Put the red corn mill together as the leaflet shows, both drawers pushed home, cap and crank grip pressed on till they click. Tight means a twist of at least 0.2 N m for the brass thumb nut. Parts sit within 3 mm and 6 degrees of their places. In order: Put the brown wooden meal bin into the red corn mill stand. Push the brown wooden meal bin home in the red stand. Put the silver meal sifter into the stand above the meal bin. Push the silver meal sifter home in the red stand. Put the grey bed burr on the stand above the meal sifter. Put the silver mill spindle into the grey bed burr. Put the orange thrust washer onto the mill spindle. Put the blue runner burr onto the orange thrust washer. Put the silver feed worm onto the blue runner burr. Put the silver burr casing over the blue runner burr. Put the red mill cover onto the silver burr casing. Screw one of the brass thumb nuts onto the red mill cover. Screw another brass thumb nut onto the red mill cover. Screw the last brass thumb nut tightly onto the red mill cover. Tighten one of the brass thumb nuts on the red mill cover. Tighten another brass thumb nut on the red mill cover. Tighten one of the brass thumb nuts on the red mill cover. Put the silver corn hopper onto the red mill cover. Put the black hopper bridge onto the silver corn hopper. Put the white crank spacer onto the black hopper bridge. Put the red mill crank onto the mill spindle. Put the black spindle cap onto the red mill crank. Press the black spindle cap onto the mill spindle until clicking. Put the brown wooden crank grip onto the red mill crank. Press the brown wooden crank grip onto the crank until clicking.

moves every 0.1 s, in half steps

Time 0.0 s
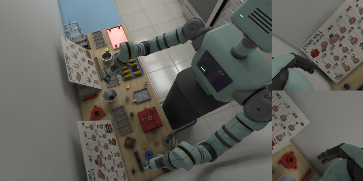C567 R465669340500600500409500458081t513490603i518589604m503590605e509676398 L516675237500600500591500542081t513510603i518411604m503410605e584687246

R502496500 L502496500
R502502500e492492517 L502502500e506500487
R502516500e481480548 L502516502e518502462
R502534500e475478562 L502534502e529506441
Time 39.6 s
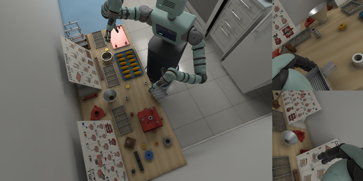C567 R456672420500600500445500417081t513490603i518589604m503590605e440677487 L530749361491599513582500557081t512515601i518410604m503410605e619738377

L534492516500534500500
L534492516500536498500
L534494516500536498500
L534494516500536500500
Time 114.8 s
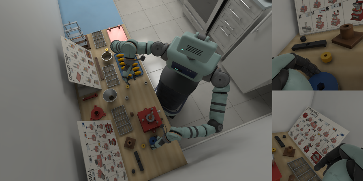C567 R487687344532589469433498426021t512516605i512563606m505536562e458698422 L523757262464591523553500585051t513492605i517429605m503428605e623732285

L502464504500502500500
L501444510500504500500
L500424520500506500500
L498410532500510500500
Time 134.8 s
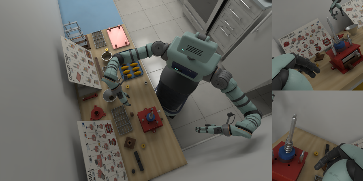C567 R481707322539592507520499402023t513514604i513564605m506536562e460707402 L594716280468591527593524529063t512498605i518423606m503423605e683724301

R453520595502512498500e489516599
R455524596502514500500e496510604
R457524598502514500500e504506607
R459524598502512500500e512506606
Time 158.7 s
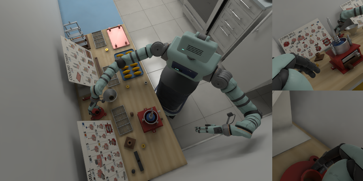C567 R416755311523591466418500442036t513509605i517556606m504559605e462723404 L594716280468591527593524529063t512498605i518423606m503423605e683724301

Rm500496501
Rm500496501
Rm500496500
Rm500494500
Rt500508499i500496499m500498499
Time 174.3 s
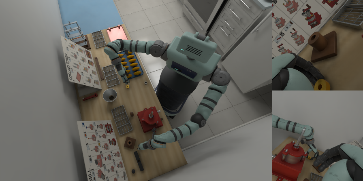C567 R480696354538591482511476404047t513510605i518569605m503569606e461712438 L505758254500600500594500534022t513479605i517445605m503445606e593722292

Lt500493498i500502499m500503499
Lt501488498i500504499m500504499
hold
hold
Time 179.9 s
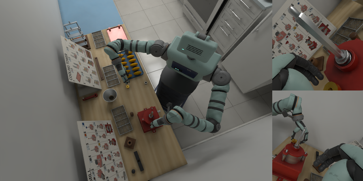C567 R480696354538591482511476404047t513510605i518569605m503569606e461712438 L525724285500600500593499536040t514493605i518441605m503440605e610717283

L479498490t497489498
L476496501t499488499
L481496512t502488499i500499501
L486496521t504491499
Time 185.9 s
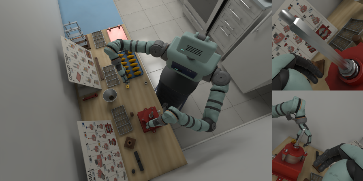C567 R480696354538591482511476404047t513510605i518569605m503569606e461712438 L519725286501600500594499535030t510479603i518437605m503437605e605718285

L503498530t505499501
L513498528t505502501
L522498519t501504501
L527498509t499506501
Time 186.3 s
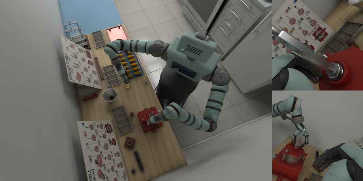C567 R480696354538591482511476404047t513510605i518569605m503569606e461712438 L522726291500600500593500536030t516479604i518437605m503437605e606718284

L528496501t497506500
L527496491t496507500
L524496483t495507500
L515498473t493505500e508510501
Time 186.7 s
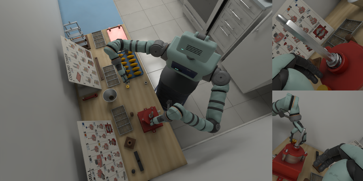C567 R480696355538591482511476404047t513510605i518569605m503569606e461712438 L526725289500600500593500536038t516487605i518437605m503437605e611718283

L505498470t493501500
L493498473t494498500
L484498482t497496500
L479496494t501496500
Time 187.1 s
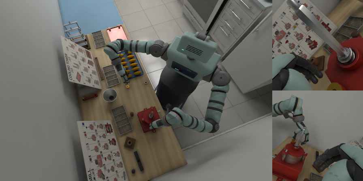C567 R480696354538591482511476404047t513510605i518569605m503569606e461712438 L524726284500600500593499536037t509487605i518437605m503437605e610719284

L478496502t502496500
L479496510t504496500
L484496518t505496500
L491498527t507496500
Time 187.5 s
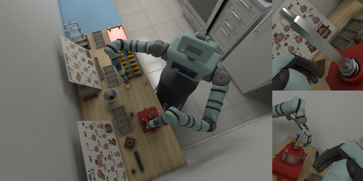C567 R480696354538591482511476404047t513510605i518569605m503569606e461712438 L520726286500600500594500535032t508481604i518437605m503437605e605718285

L500498532t507499500
L513498528t507503500
L524498521t505505501
L529498511t502506501
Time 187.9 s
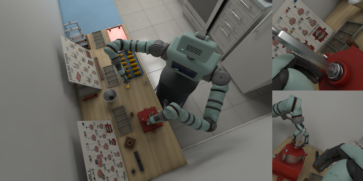C567 R480696355538591482511476404047t513510605i518569605m503569606e461712438 L522726291500600500593500536031t517481604i518437605m503437605e606718285

L530498501t500506501
L533496496t498505500
L533496494t497503500e523510494
L523496496t496501500
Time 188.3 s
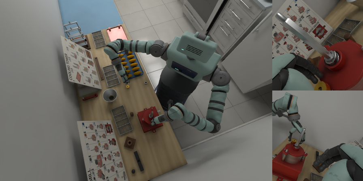C567 R480696354538591482511476404047t513510605i518569605m503569606e461712438 L528726290500600500593500536036t515486605i518437605m503437605e612719283

Lt497499500
Lt498498500
hold
hold
Re504470523
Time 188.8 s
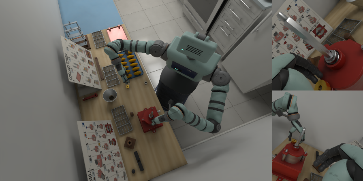C567 R480696354538591482511476404047t513510605i518569605m503569606e461712438 L528726290500600500593500536035t513484605i518437605m503437605e612719283

Re509440543
Re515428548 L504496500
Re519426542 Le500502500
Re522428537
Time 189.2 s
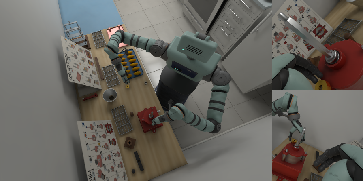C567 R480696354538591482511476404047t513510605i518569605m503569606e464697449 L528725290500600500593500535035t513484605i518437605m503437605e612719283

Re521436526
Re520444518
Re517456512
Re513468508
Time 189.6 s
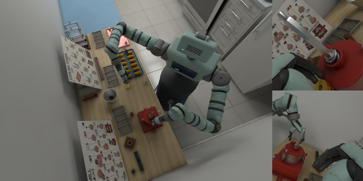C567 R480696354538591482511476404047t513510605i518569605m503569606e468685453 L528726290500600500593500536035t513484605i518437605m503437605e612719283

hold
hold
hold
R501516510501498506500t500503500i500497500m500497500 Lt500499500m500501500
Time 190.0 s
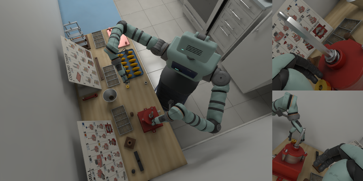C567 R480696354538591481511476404047t513510605i518569605m503569606e469684454 L528726290500600500593500536035t513484605i518437605m503437605e612719283

R500536518503496510500t500506500i500496500 Lt500495500i500503500m500502500
R497556524506492515500t500502500i500498500 Lt500499500i500501500m500501500
R497572530508490519500t500506499i500496499m500497499 L504494502
R496584536510490523500t500499500i499500500m500499500 L504482500
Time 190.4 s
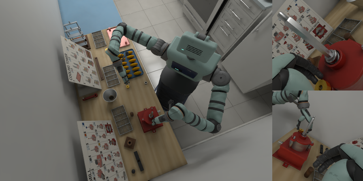C567 R478709359529595487519481404039t513514604i518565605m503566605e469692457 L528725290500600500593500536031t513482605i518439605m503439605e612719283

R496588538509490525500t500499500 L504470500
R494590538509488525500i500501500e508534519 L506470499500500502500
R494588536510488523500e510528521 L508476497502500502500
R496580532508490521500 L513484493504502504500
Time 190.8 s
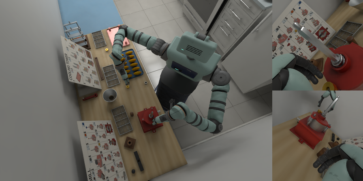C567 R476730367512599495529492405040t513513604i518565605m503565606e471701462 L529720290499600501594500535032t513483605i518438605m503439605e612715282

R497568528508492519500 L519488488505502507500
R500550522506494515500 L537490478509504511500
R500532514505496511500 L552490468512506517500e554540500
R503514508 L565490457516506522500e568552504
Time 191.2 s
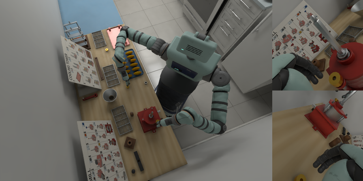C567 R474743372501600499534499406040t513513604i518565605m503565606e473706466 L536718285490599507594507533032t513483605i518438605m503439605e621720281

R502500502 L574492452519508524500e574552508
R502496500500500502500 L574492452519508524500e569548514
L567490455517508524500e559540517
L554492466514506518500e541530513
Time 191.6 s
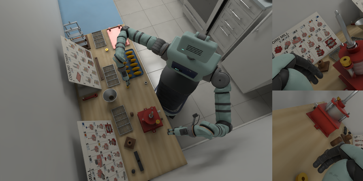C567 R475743372499600500535500406040t513513604i518565605m503565606e473706466 L551716275473594522594521529032t513483605i518438605m503439605e637730284

L539496476511504511500
L519496488505502507500
hold
hold
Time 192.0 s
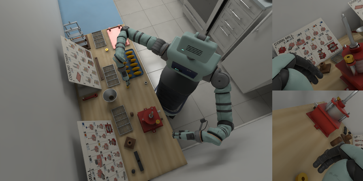C567 R475743372499600500535500406040t513513604i518565605m503565606e473707466 L556716272467591527593525528032t513483605i518438605m503439605e641733285

hold
R503512492
R504526482500498498500 L502498500
R502530480
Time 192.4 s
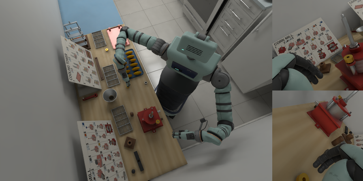C567 R475747370500600500535500406040t513513604i518565605m503565606e471706464 L556716272468591527593525528032t513483605i518438605m503439605e641733285

R502530484500500500500
R505530491
R504530496
R502528500
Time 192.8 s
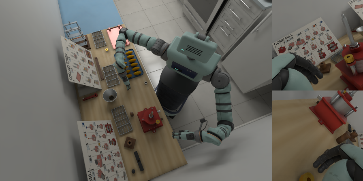C567 R475754368500600500535500406040t513513604i518565605m503565606e470707461 L556716272468591527593525528032t513483605i518438605m503439605e641733285

R502524502
R502512502
hold
hold
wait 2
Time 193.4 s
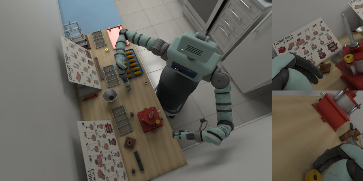C567 R475758368500600500535500406040t513513604i518565605m503565606e470709461 L556716272468591527593525528032t513483605i518438605m503439605e641733285

hold
R502496502
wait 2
R502496502t500505500i500495500m500494500
hold
Rt500505500m500494499
Rt500505500i500496501m500494500
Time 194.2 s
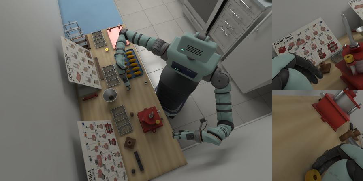C567 R475758368500600500535500406031t513517605i518561605m503560605e470709461 L556716272468591527593525528032t513483605i518438605m503439605e641733285

Rt500504500i500496500m500495500
Rt500504500i500495500m500495500
Rt500505500i500494500m500494500
Rt499500500m500499500
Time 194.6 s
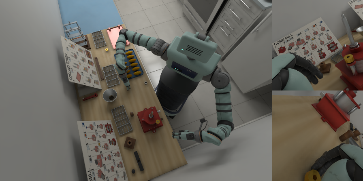C567 R475758368500600500535500406022t513521605i518556605m503555606e470709461 L556716272468591527593525528032t513483605i518438605m503439605e641733285

Rt500501500i500499500m500499500
Rt500506499i500498499m501498499
Rt501512497i500496498m501497498
Rt501513497i500494498m500496498
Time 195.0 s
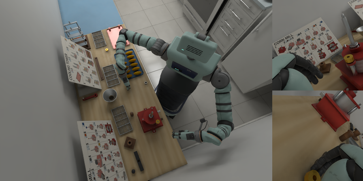C567 R475758368500600500535500406021t513521605i518555605m504554606e470709461 L556716272468591527593525528032t513483605i518438605m503439605e641733285

hold
R502496502i499493498m500494498
R502488502
R502474500
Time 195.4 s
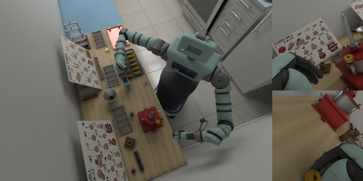C567 R475757368500600500535500406020t513522605i518554605m503554605e470708461 L556716272468591527593525528032t513483605i518438605m503439605e641733285

R505468494500496500500
R509470487500492500500
R515468472500488500500t500508498i500496499m500496499
R521462454500480500500
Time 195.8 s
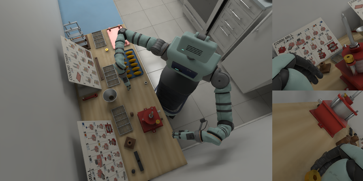C567 R477751364500600500540500409020t513522605i518554605m503554605e468704457 L556716272468591527593525528032t513483605i518438605m503439605e641733285

R525454438500472500500t500509498i500495499
R530446425500468500500t500510498
R535440417498466500500t500511497i499494498m501495498
R538440416498464500500t501512497i499493498
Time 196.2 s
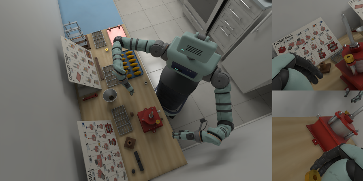C567 R483740348501600501561500420020t513522605i518554605m503554606e460707436 L555716272468591527593524528032t513483605i518438605m503439605e641733285

R540440414498462500500
R540442414498464500500
R540446414498464502500t500511497
R538450412498464502500
